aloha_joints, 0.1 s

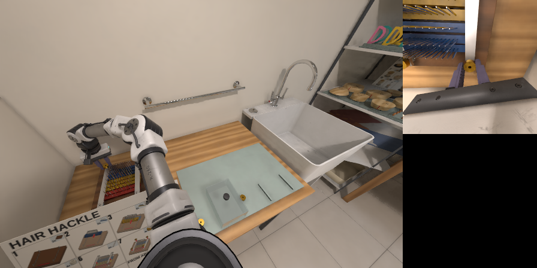R joints -11 101 -119 61 115 -71 -139, 756 402 829, 0 0 -100, -41 91 0, 26. Torso joints 621. Base. Camera 253 -15 1420, 74 -14 -66, -18 -98 0
[-0.200, 1.767, -2.080, 1.063, 2.015, -1.240, -2.427, 0.24, 0.621, 0.000, 0.000, 0.000]

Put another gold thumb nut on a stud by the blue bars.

[-0.202, 1.762, -2.080, 1.061, 2.011, -1.238, -2.425, 0.00, 0.621, 0.000, 0.000, 0.000]
